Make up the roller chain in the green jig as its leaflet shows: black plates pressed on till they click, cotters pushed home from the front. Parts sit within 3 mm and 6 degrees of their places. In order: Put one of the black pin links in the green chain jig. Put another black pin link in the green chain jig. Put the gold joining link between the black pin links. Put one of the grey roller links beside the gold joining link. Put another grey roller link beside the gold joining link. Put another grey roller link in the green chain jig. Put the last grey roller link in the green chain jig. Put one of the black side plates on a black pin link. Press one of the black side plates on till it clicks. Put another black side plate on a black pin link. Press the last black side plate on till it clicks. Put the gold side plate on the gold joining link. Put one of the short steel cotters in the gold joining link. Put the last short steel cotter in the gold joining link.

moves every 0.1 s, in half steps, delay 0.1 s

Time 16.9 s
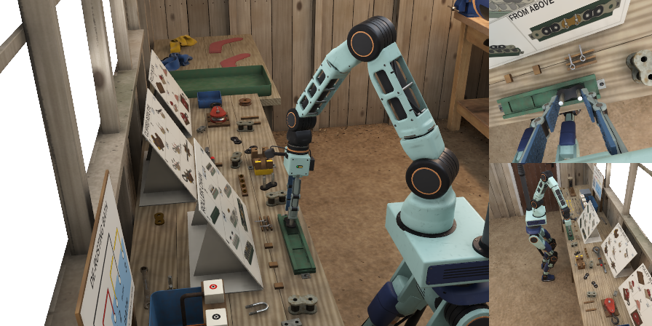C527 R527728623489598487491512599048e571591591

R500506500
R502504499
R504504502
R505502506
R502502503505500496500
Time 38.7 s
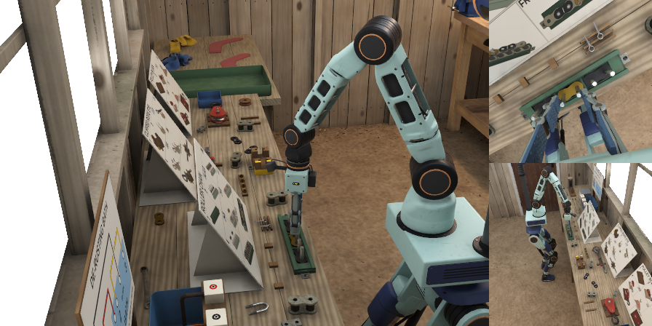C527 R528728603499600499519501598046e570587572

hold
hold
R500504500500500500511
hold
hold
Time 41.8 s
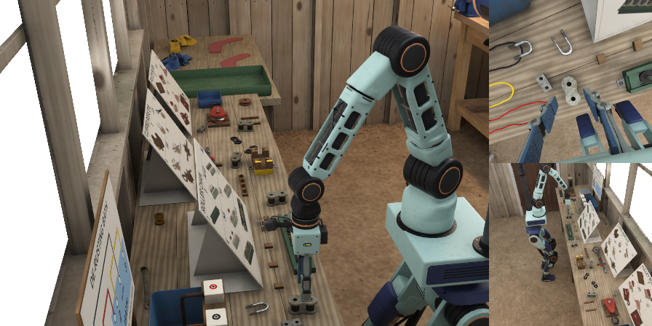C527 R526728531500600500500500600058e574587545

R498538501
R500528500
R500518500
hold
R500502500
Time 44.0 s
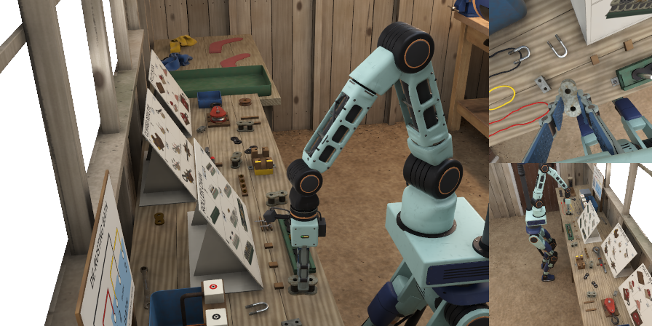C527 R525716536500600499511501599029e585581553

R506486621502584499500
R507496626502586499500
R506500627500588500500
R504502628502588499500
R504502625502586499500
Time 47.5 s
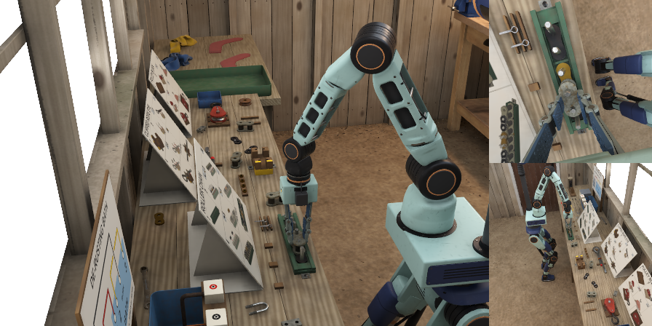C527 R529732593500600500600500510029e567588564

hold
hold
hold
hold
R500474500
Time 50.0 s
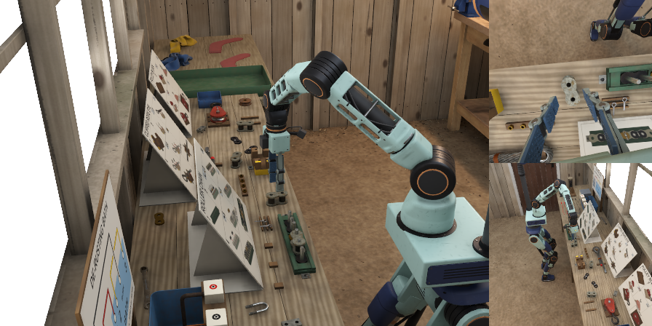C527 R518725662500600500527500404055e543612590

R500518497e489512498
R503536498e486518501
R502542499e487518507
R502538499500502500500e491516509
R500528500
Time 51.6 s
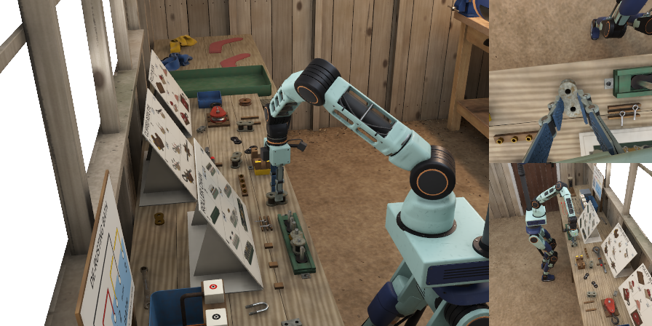C527 R518736662500600500526500403029e540617592

hold
hold
hold
R500474500
R500444500500498500500
R501414492500494500500
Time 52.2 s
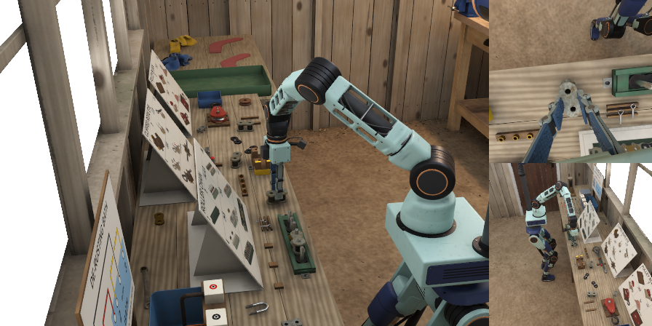C527 R518730662500600500527500404029e541614590

R504402478500484500500
R510420449502458499500
R515450418500434500500
R517478401500420500500
R518492398499416498500
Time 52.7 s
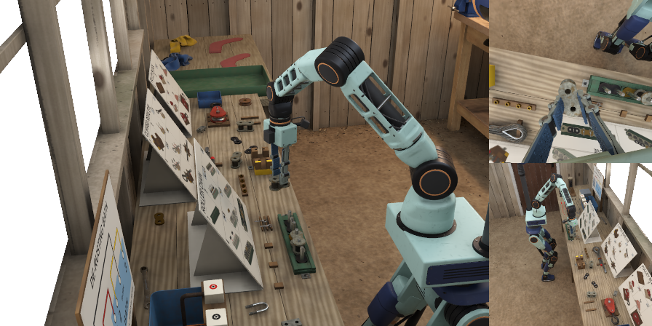C527 R521714646499600501566501425029e555597578

R518500398499418498500
R517500397499418498500
R518500398500418500500
R517502404500422500500
R513512426497440500500
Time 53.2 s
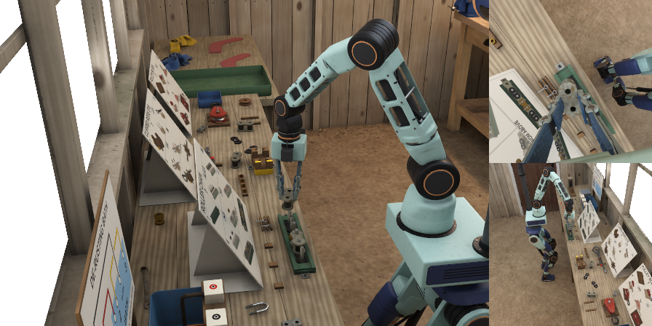C527 R526714619499600501600501491029e571586569

R509520451497460500500
R504516478499482498500
R503504493
hold
hold
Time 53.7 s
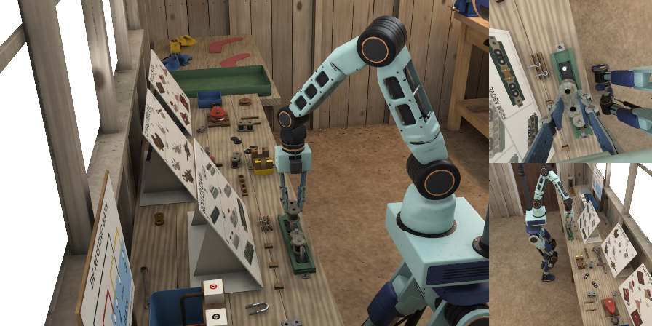C527 R527717612500600500600500510029e572586568

R500498500
R500500500
R500506500
R501512502498502501500
R501512502
R500510500
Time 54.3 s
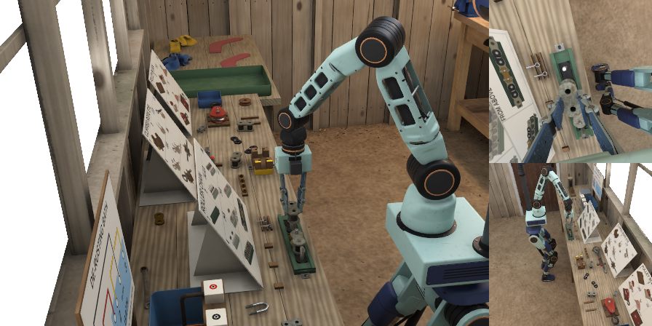C527 R527719612500600500600500509029e571586569

R500510500
R500510500
R500510500
R500508500
R500504500
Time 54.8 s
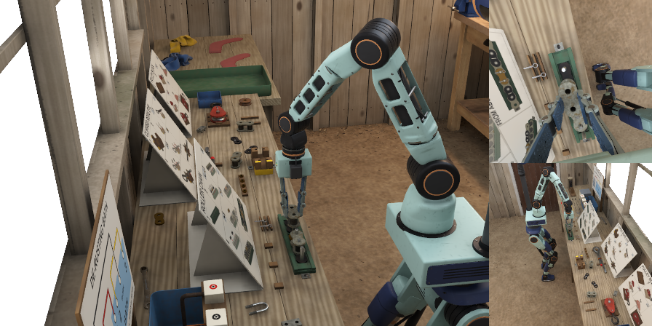C527 R527722612500600500600500509029e568588569

hold
hold
R500518500
R500536500
R498538501
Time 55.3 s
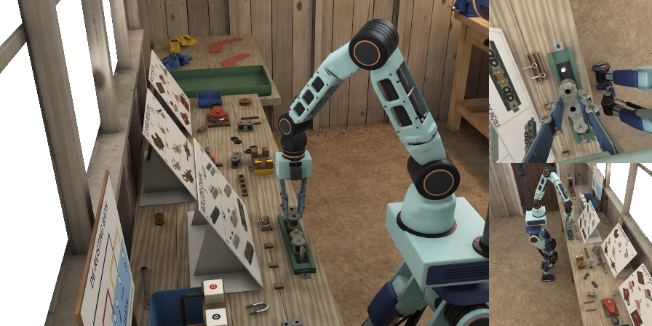C527 R527726612500600500600500509029e565589570

R498528501
R498520501
R500514500
R500506500
hold
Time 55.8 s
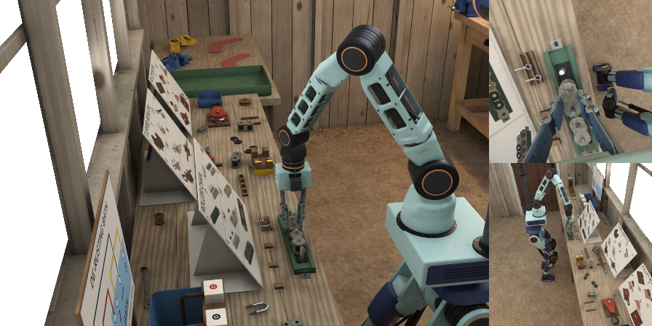C527 R527732612500600499600500509029e561592572

hold
R500502500501500502513
hold
R500502500500500500500
R500500500
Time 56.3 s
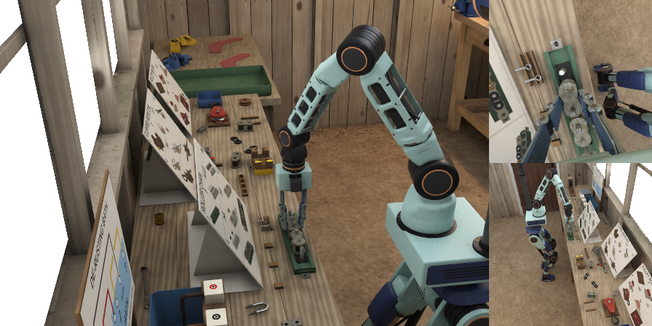C527 R527732612500600500600500509042e561592572

hold
hold
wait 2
R500474500
R501450504500498500503
R506438525500486500500
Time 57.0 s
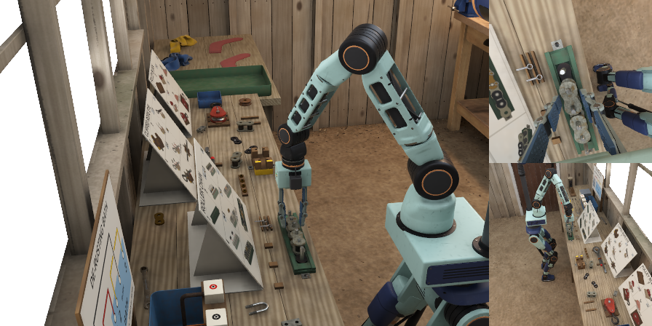C527 R527727613500600500600500509042e565589571

R513442552500470500507
R522464585500454500500
R529488605502444499505
R529498612502440499500
R527500606500440500500
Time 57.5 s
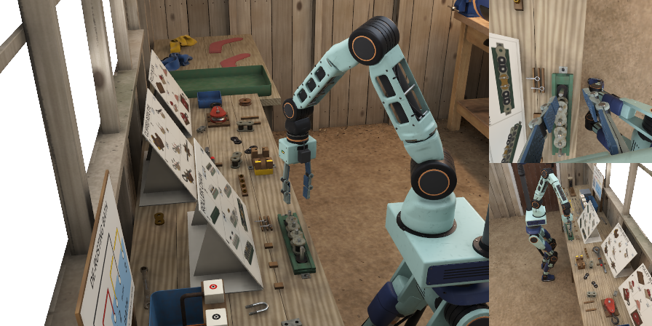C527 R533719635500600500587500550054e569589581

R524500584501452502500
R517500557501468502500
R507500530503482500500
hold
hold
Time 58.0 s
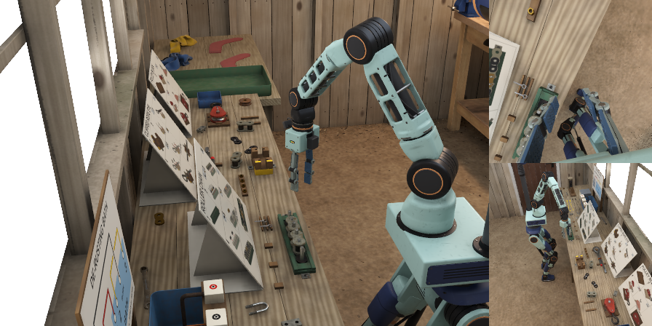C527 R537719649500600500570500571054e569591590

hold
hold
B500499500
B500497500
B500494500
R501500502 B500491500
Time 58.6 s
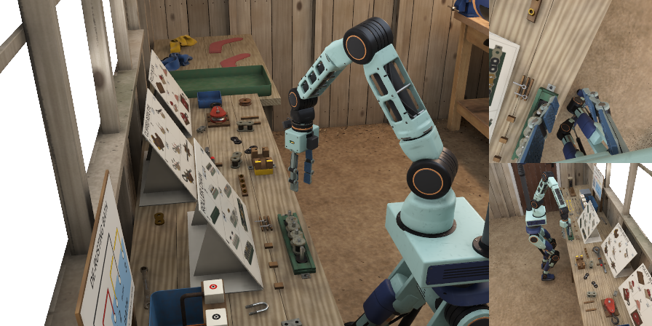C527 R537719649500600500570500571054e569591591

B500488500
B500485500
B500483500
B500481500
B500479500
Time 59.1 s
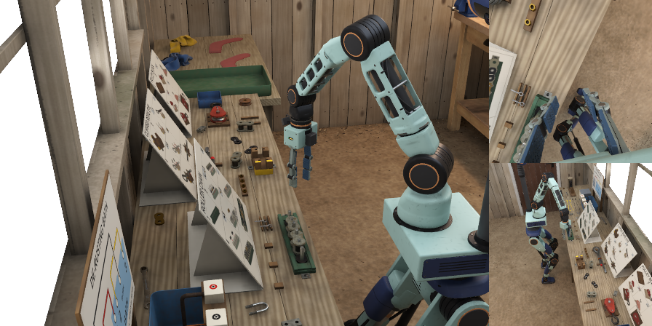C527 R536719657500600500570500571054e568591599

B500477500
B500475500
B500472500
B500470500
B500469500
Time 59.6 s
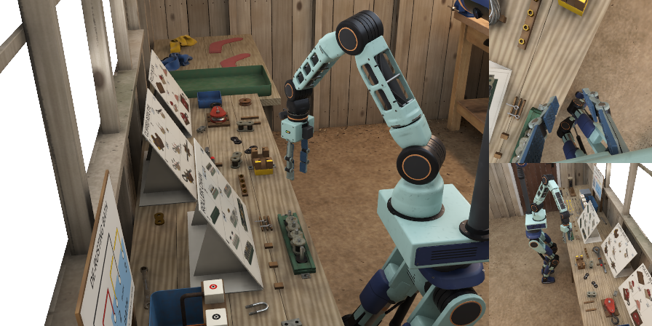C527 R535719671500600500570500571054e567591613

B500467500
B500466500
B500464500
B500463500
B500462500
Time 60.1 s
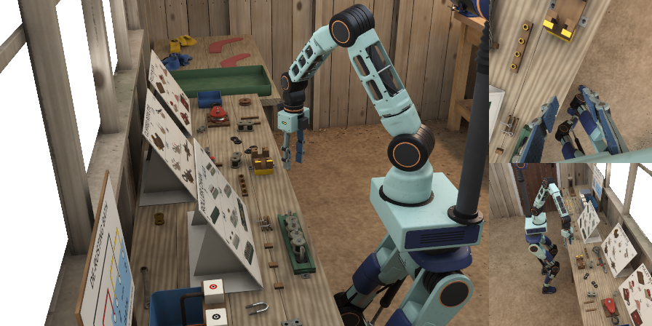C527 R533719689500600500570500571054e565591632

B500462500
B501461500
B501460499
B500461499
B500460500
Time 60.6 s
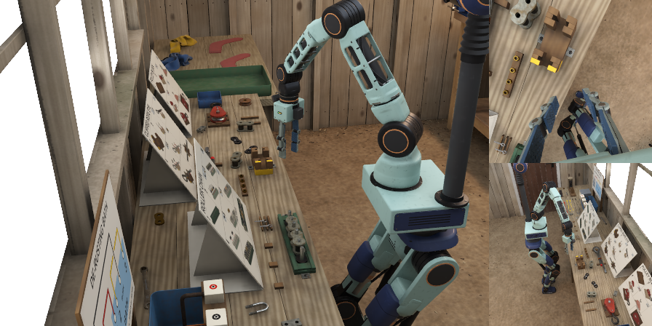C527 R531719710500600500570500571054e563591653

B500460500
B500460500
B500461500
B500461500
B500461500
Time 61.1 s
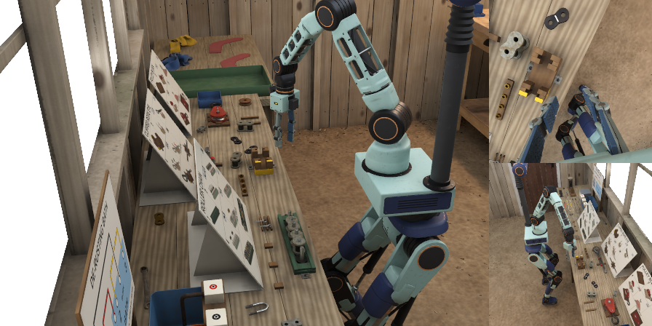C527 R529719732500600500570500571054e561591675

B500463500
B500464500
B500465500
B500466500
B500468500
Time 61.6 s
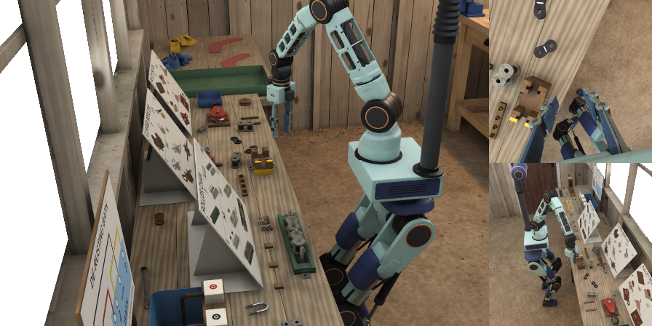C527 R527719752500600500570500571054e559591694

B500470500
B500472500
B500473500
B500475500
B500478500
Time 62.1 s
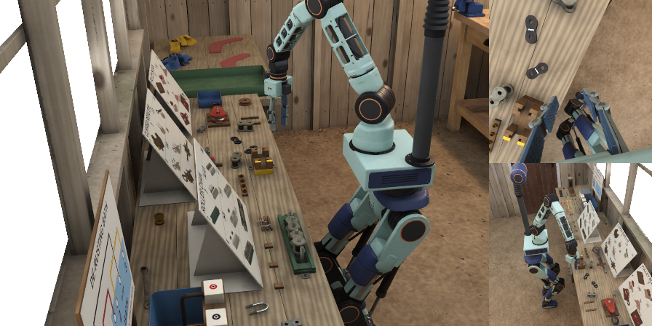C527 R526719767500600500570500571054e558591709

B500480500
B500482500
B500484500
B500487500
B500490500
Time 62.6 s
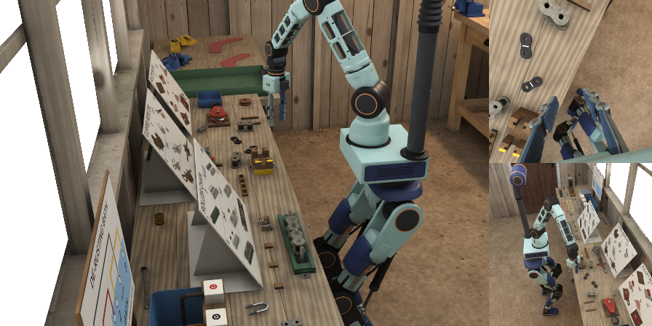C527 R525719777500600500570500571054e557591719

B500493500
B500495500
hold
hold
hold
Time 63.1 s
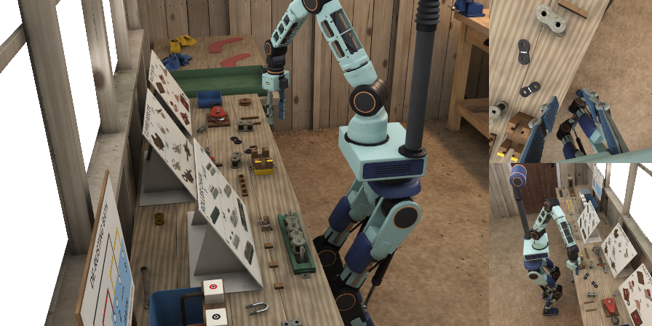C527 R525719780500600500570500571054e557591721

R483500517500488500500
R462500540500476500500
R442500559500464500500
R430500573500454500500
R421500582500448500500
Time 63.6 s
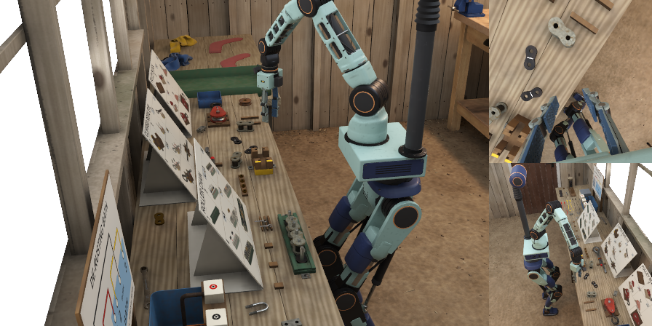C527 R515719789500600500554500584054e550598729

R419502583501448502500
R425508577501452502500
R433514568501456502500
R454528548501470502500
R474534529502484503500
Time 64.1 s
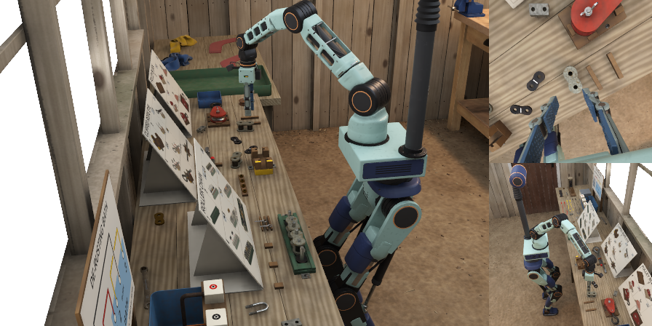C527 R496721810501600499512501599054e541617745

R490524510502494503500
hold
hold
hold
hold
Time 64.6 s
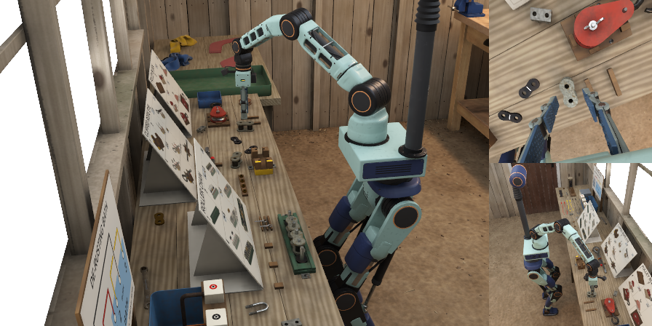C527 R494725812500600500508500600054e541619746

R500518497
R501536492500502500500
R501544492
R500538497500502500500
R500528500
